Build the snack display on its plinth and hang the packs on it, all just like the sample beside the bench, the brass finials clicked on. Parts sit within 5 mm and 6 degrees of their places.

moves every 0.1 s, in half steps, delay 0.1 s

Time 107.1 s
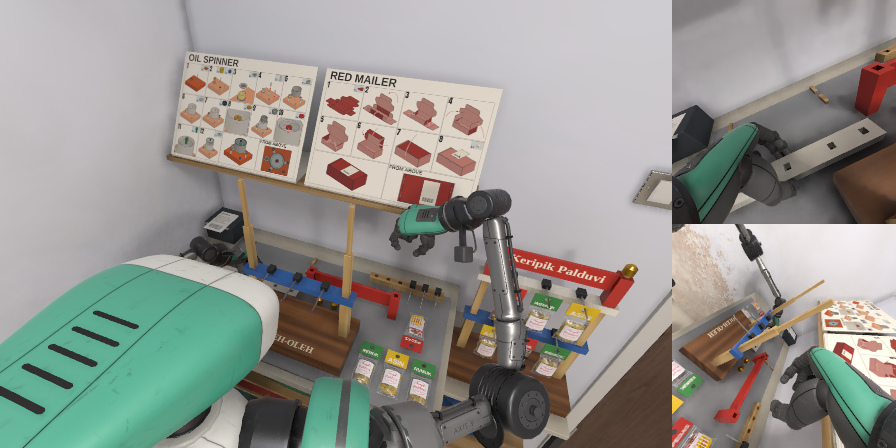C536 R543623398501594533407489534015t515526624i515569625m507543574r490540566l479539560e575643324 L440704452529595488462500408031t515478625i523431626m507431626r490460566l479461560e361659371

Lt501484496i499507498m499506497r500499498l500500498
L500500497t502473493i499510497m499509496r500500497
Lt503472491i499512496m499511495r500500497l501500497
Li499513496m500513495r500500497
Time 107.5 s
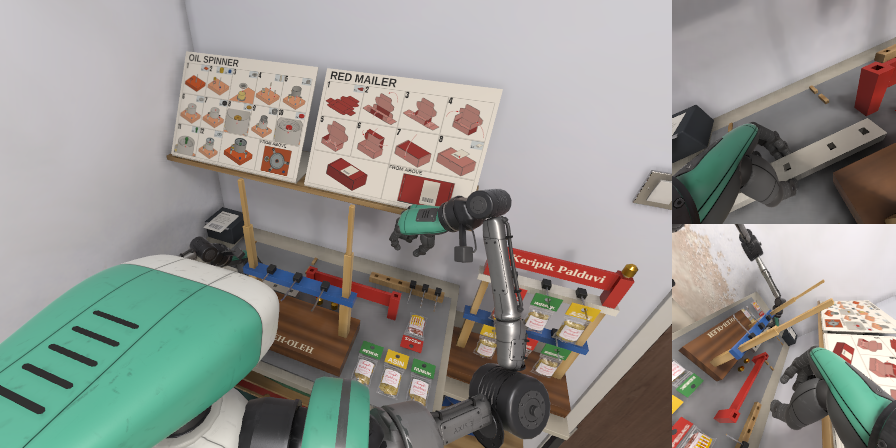C536 R543623398501594533407489534015t515526624i515569625m507543574r490540566l479539560e575643324 L440704452529595488462500408029t515476624i523433626m506433625r490460564l479461558e360659371

Li498514496r500500497l501499498
Lt503474492r500500497l500500498
Lr500500497l500500498
hold
Lr500499497l500499498
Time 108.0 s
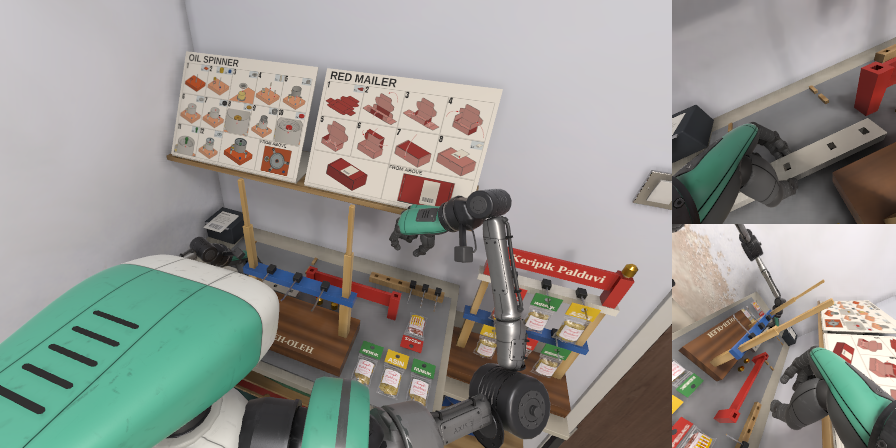C536 R543623398501594533407489534015t515526624i515569625m507543574r490540566l479539560e575643324 L440704452529595488462500408028t515476624i523433625m507433625r490460560l479460554e360659371

hold
hold
L500478500r500499499l500499498
L498452501
L494426500
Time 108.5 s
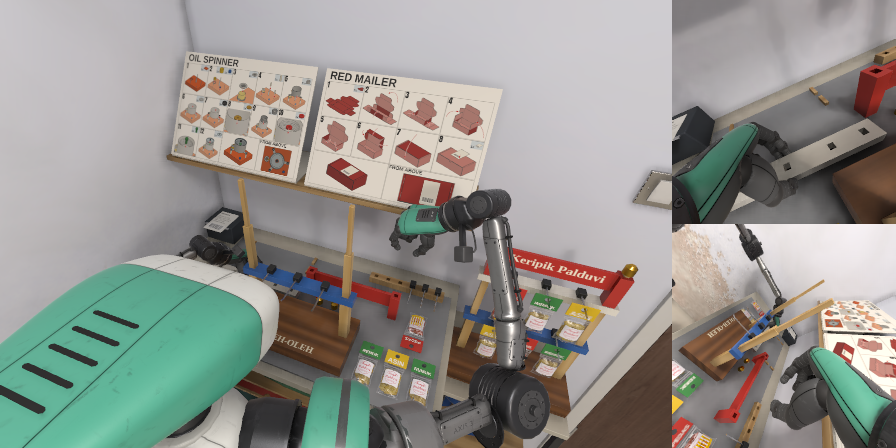C536 R543623398501594533407489534015t515526624i515569625m507543574r490540566l479539560e575643324 L440701452529595488462500408028t515476624i523433625m507433625r490459557l478459552e360658371

L492408497499500498500r499499499e487464506
L489396496497498497500e487458506
L486394496496498495500e491462505
L486392496496500495500e494462505
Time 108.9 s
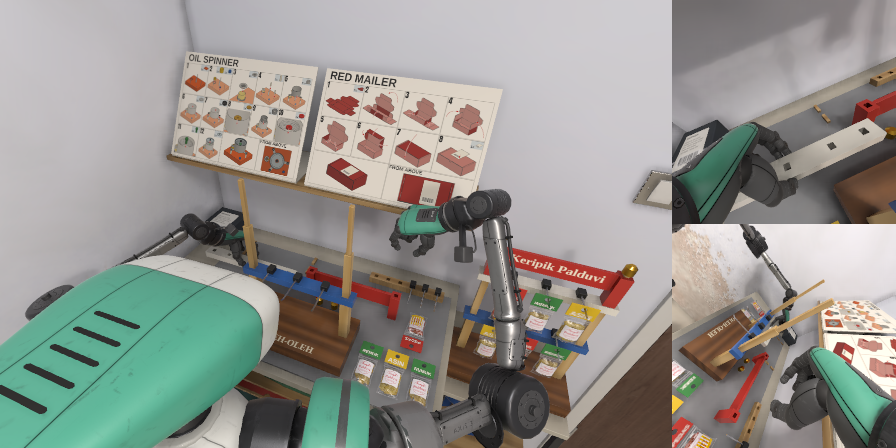C536 R543623398501594533407489534015t515526624i515569625m507543574r490540566l479539560e575643324 L438681452531594487463500407028t515476624i523433625m507433625r490458556l478459551e358651372

L489394494496500495500
L492394494496500495500
L496392493495500494500
L498394491495500494500
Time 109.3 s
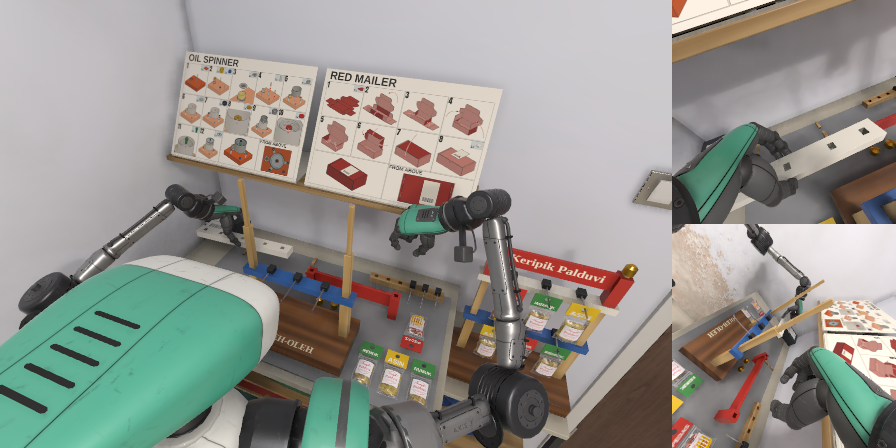C536 R543623398501594533407489534015t515526624i515569625m507543574r490540566l479539560e575643324 L436658450534593485463499407028t515476624i523433625m507433625r490458556l478459551e358643374

L499394490495498494500
L506394489495498494500e518450511
L511394488496500495500
L515394484496500495500
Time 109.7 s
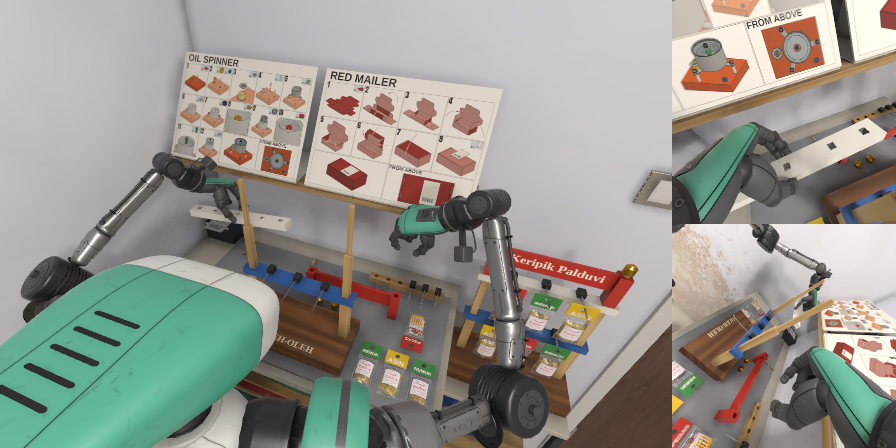C536 R543623398501594533407489534015t515526624i515569625m507543574r490540566l479539560e575643324 L436635448538591482463497407028t515476624i523433625m507433625r490458556l478459551e361634377

L520398483495500494500
L524398482496500495500
L530400476496500495500
L537404473
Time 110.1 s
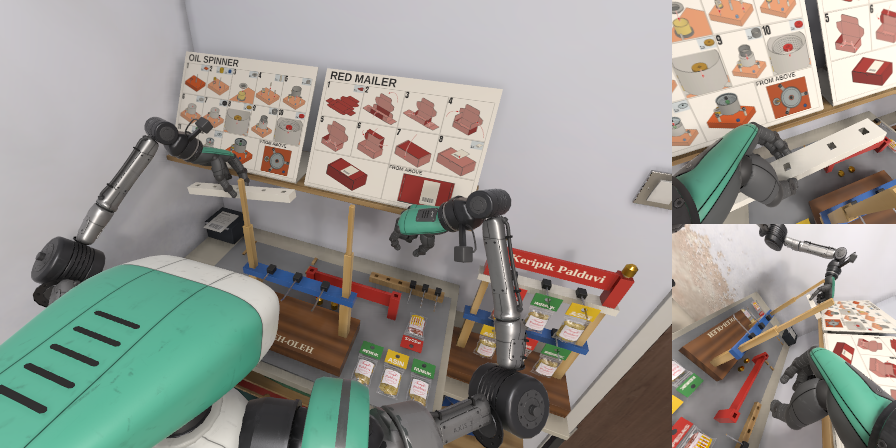C536 R543623398501594533407489534015t515526624i515569625m507543574r490540566l479539560e575643324 L441613444541588479463495407028t515476624i523433625m507433625r490458556l478459551e369623380

L545408469499502498500
L552414462499502498500
L558422457e546442492
L564434452501500502500
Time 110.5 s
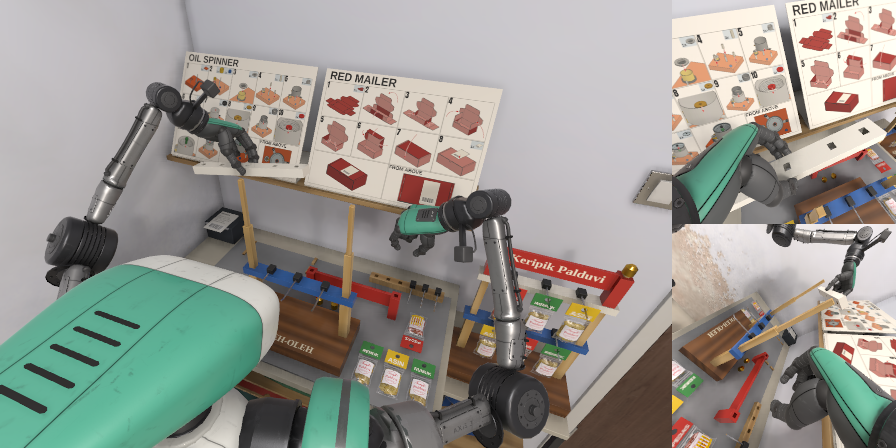C536 R543623398501594533407489534015t515526624i515569625m507543574r490540566l479539560e575643324 L451593437543587477462494408028t515476624i523433625m507433625r490458556l478459551e380611380

L570444444504500505500
L574460435507500508500
L576474429509500511500
L572496424511502512500
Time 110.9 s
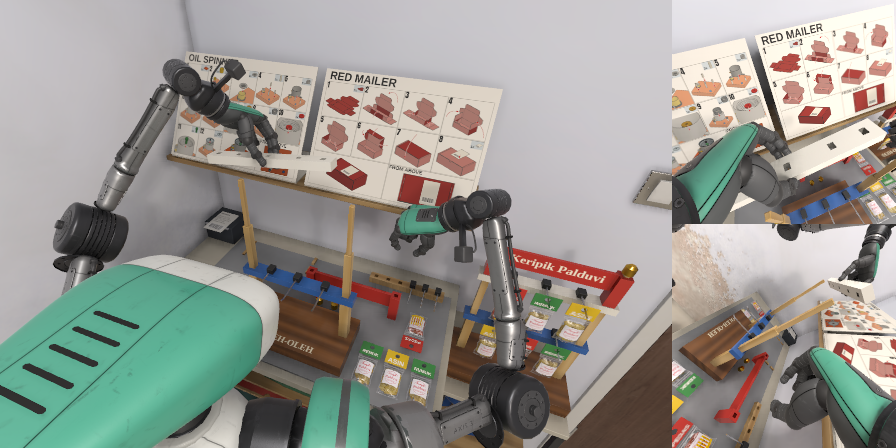C536 R543623398501594533407489534015t515526624i515569625m507543574r490540566l479539560e575643324 L467583424539590480462495408028t515476624i523433625m507433625r490458556l478459551e389601378

L562512425512502514500
L542520442512500511500e503494497
L525522462508500506500
L508516482503500503500
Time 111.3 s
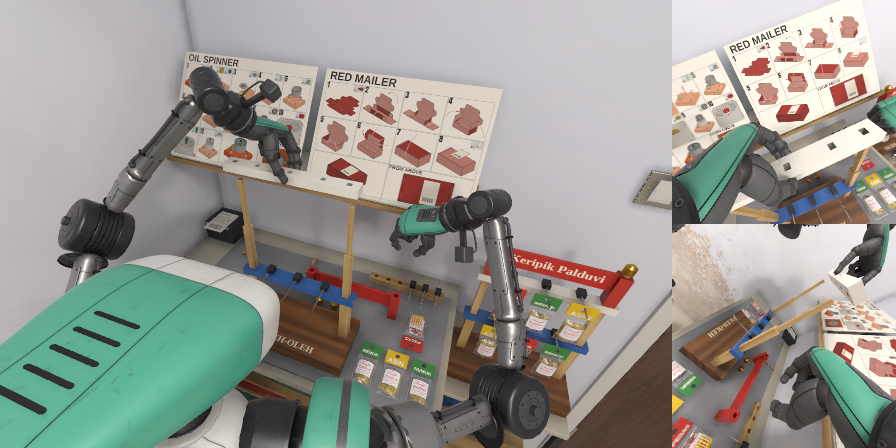C536 R543623398501594533407489534015t515526624i515569625m507543574r490540566l479539560e575643324 L478586410530595488462500407028t515476624i523433625m507433625r490458556l478459551e393598377

hold
hold
hold
L503498500
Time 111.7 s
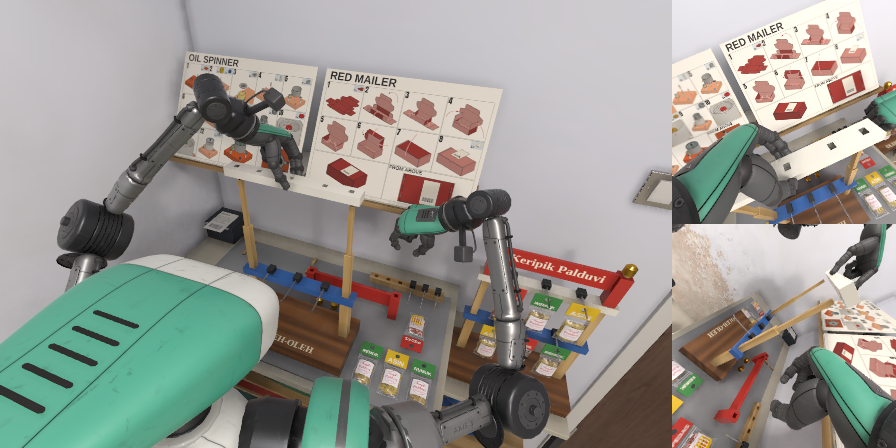C536 R543623398501594533407489534015t515526624i515569625m507543574r490540566l479539560e575643324 L479588409529595488462500407028t515476624i523433625m507433625r490458556l478459551e393599377

L506500500500502500500
L504504502
L501508502
L498508501
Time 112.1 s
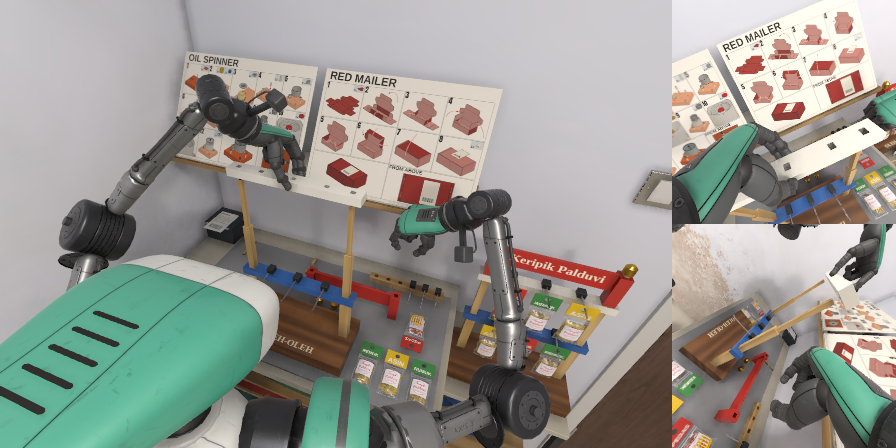C536 R543623398501594533407489534015t515526624i515569625m507543574r490540566l479539560e575643324 L480588410529595488461500408028t515476624i523433625m507433625r490458556l478459551e394599377

L499508498
L499508498
L500508500
L500508500
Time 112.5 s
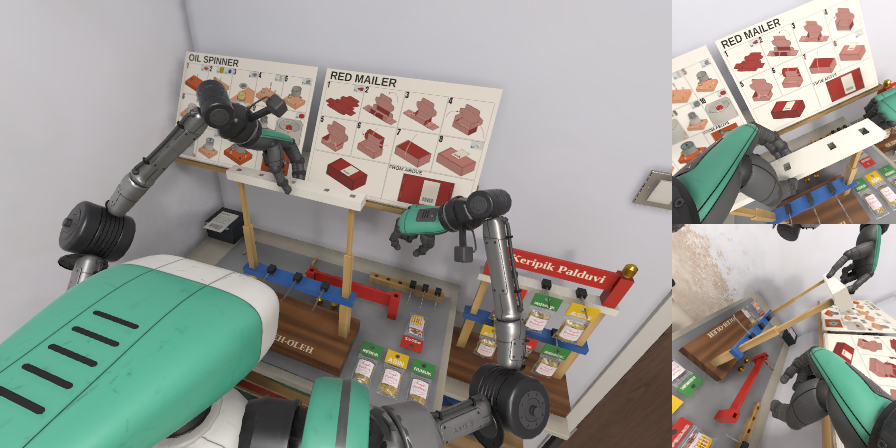C536 R543623398501594533407489534015t515526624i515569625m507543574r490540566l479539560e575643324 L480590410529595488461500408028t515476624i523433625m507433625r490458556l478459551e393600378

L499508498
hold
hold
hold
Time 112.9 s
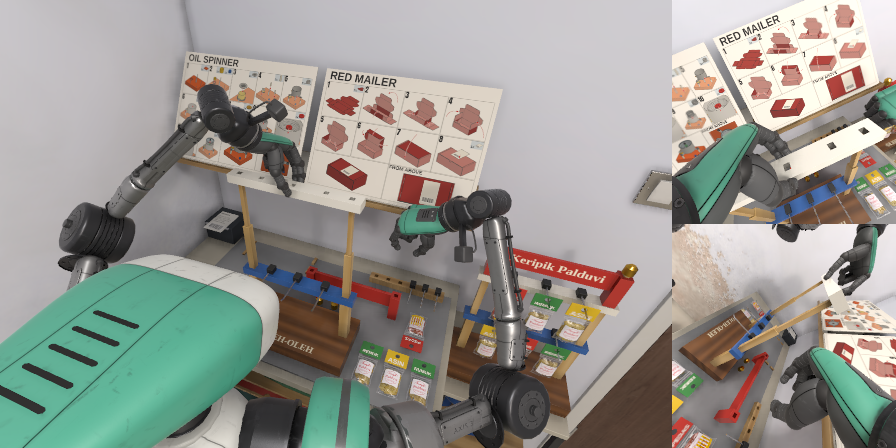C536 R543623398501594533407489534015t515526624i515569625m507543574r490540566l479539560e575643324 L479592410529595488461500408028t515476624i523433625m507433625r490458556l478459551e392601378

L502518499
L502542499
L498560501
L498570501
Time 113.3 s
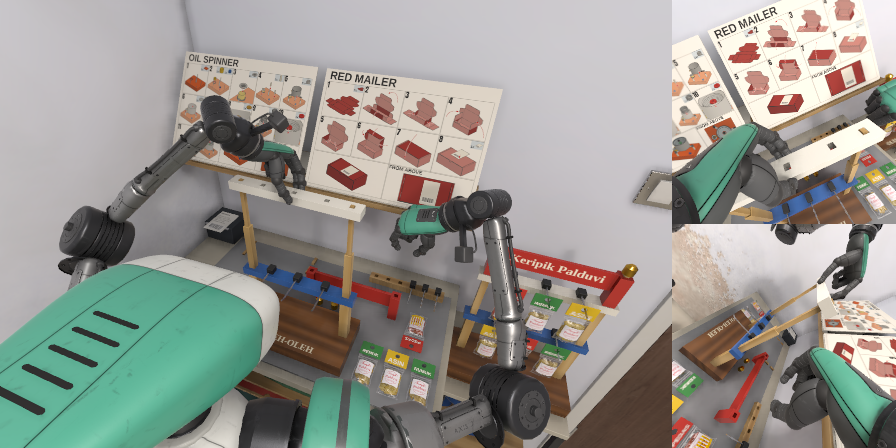C536 R543623398501594533407489534015t515526624i515569625m507543574r490540566l479539560e575643324 L480598409529595488461500408028t515476624i523433625m507433625r490458556l478459551e390604380

L500576500e471538509
L500574497
L499566498
L499554498
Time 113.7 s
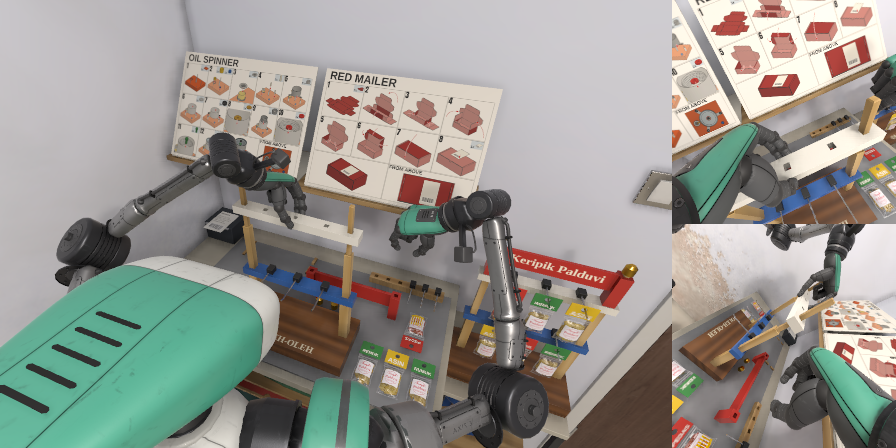C536 R543623398501594533407489534015t515526624i515569625m507543574r490540566l479539560e575644325 L480614409529595488461500408028t515476624i523433625m507433625r490458556l478459551e384613382

L499542498
L500528497
hold
L499502498
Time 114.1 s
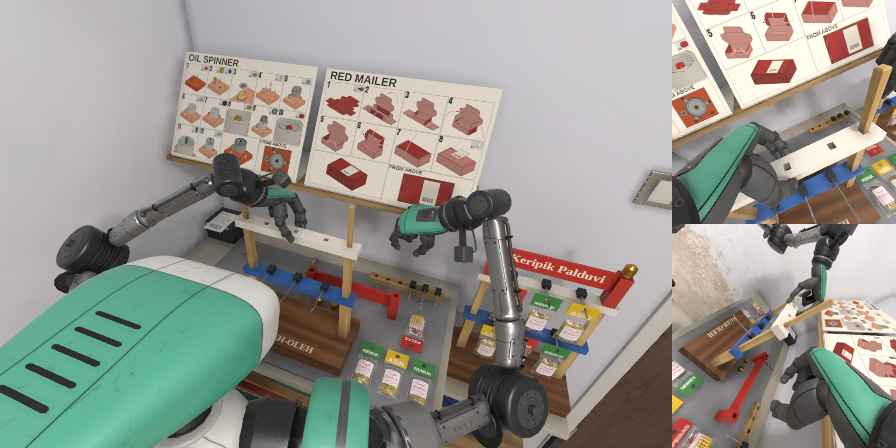C536 R543623398501594533407489534015t515526624i515569625m507543574r490540566l479539560e575643325 L480623409529595488461500408028t515476624i523433625m507433625r490458556l478459551e381618383

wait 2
L500500500t502480495i499511497m499510497
Lt501493499i500504499m500503499
Lt500501500i500499500m500499500
Lt500501500i500498500
Lt500501500i500498500m500498500
Lt500502500i500498500m500498500
Lt500505500i500495500m500494500r500501501l500501501
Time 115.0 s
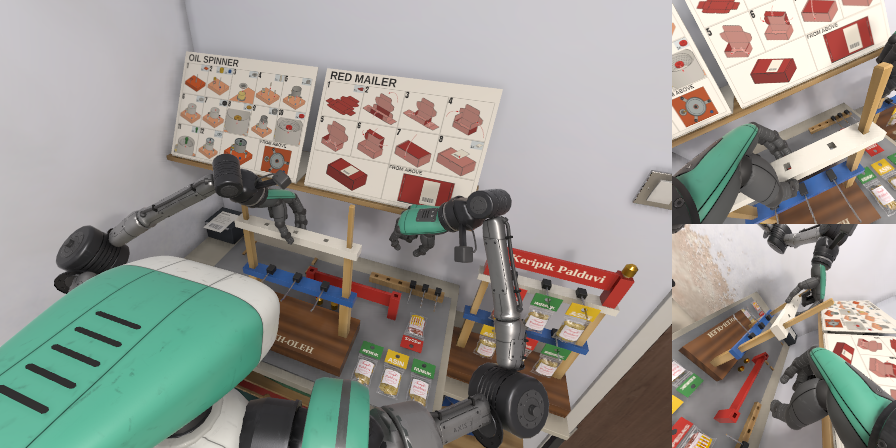C536 R543623398501594533407489534015t515526624i515569625m507543574r490540566l479539560e575643325 L480623409529595488461500408033t515479625i524430626m507430626r490458556l478459551e381619383

Lt500504500i500495500r501503503l501502503
Lt500502500r500501506l501502505
Lr500501505
Lt500499500
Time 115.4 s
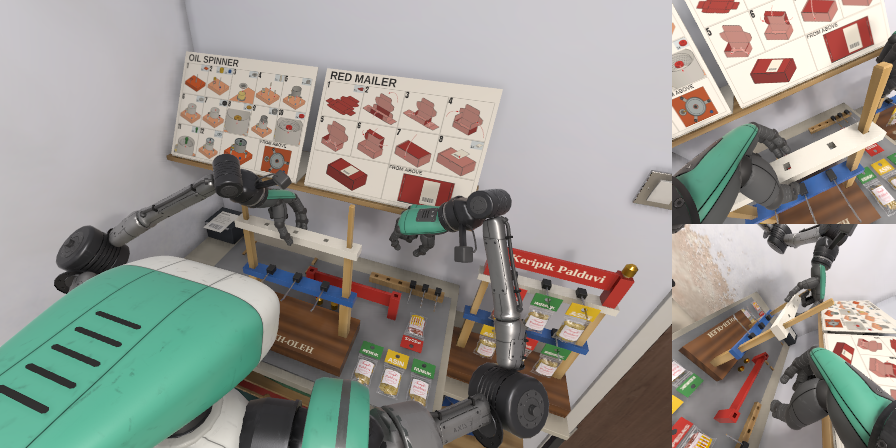C536 R543623398501594533407489534015t515526624i515569625m507543574r490540566l479539560e575643325 L480623409529595488461500408042t515482625i524425626m507425626r490460561l479461555e381619383

Lr500500502l500500502
Lr500500502
Lr500500502l500500502
Lr500500502
Lr500500502l501500502
hold
R500502503 L499496498t500501500i500499500m500499500
R503514513503498497500 L494480502
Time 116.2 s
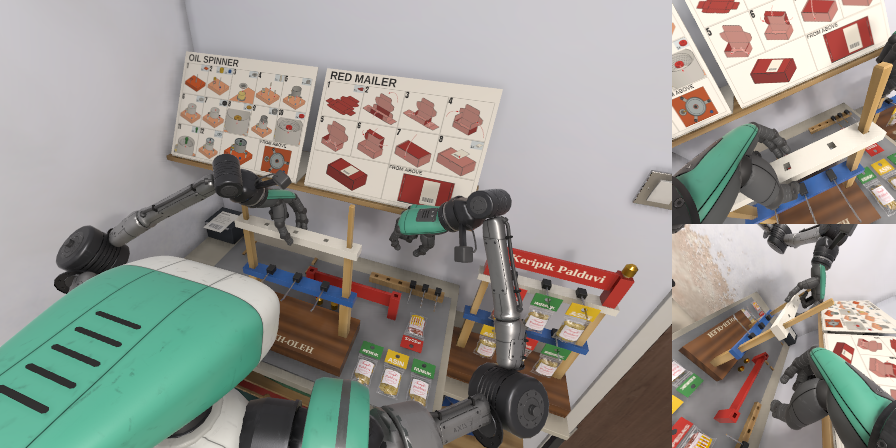C536 R543623398501594533407489534015t515526624i515569625m507543574r490540566l479539560e575643325 L480623409529595488461500408042t515481625i524425626m507425626r490460566l479461559e381619383

R508532525506498492500t500499500 L488462505
R514558538512498487500e504516478 L484448506
R521580548520496483500 L480438504
R524590551527496482500 L470426499502502499500
